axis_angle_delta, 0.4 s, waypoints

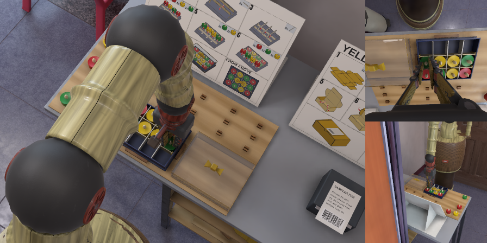R 460 -114 51, 0 0 -100, 34 94 0, 15. Camera 2 -177 1347, 37 3 -93, 20 -98 5

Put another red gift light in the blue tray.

position: 0.7 0.9 2.3; gripper: 2.0
